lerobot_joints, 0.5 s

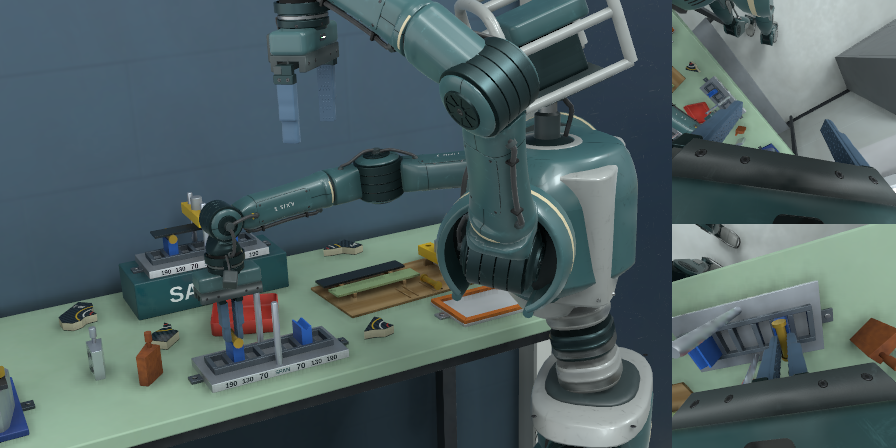R joints 86 -8 -95 40 -89 85 -87, 565 46 973, -1 0 -100, 70 72 0, 11. L joints 9 144 27 88 -30 115 -158, 276 311 1421, 0 0 -100, 0 100 0, 110. Torso joints 455. Base. Camera -195 1411 1688, 35 -88 -32, -93 -36 -6
{"right_j1.pos": 86.3, "right_j2.pos": -8.2, "right_j3.pos": -94.6, "right_j4.pos": 40.1, "right_j5.pos": -88.8, "right_j6.pos": 84.6, "right_j7.pos": -87.4, "right_grip.pos": 10, "left_j1.pos": 9.0, "left_j2.pos": 144.2, "left_j3.pos": 26.6, "left_j4.pos": 88.2, "left_j5.pos": -29.5, "left_j6.pos": 115.0, "left_j7.pos": -157.7, "left_grip.pos": 100, "t1.pos": 454.9, "forward.pos": 0.0, "left.pos": 0.0, "turn_left.pos": 0.0}

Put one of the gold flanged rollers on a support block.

{"right_j1.pos": 86.3, "right_j2.pos": -8.2, "right_j3.pos": -94.5, "right_j4.pos": 40.1, "right_j5.pos": -88.8, "right_j6.pos": 84.6, "right_j7.pos": -87.4, "right_grip.pos": 23, "left_j1.pos": 8.9, "left_j2.pos": 144.3, "left_j3.pos": 26.6, "left_j4.pos": 88.2, "left_j5.pos": -29.5, "left_j6.pos": 115.0, "left_j7.pos": -157.7, "left_grip.pos": 100, "t1.pos": 454.9, "forward.pos": -0.3, "left.pos": 0.0, "turn_left.pos": 0.0}
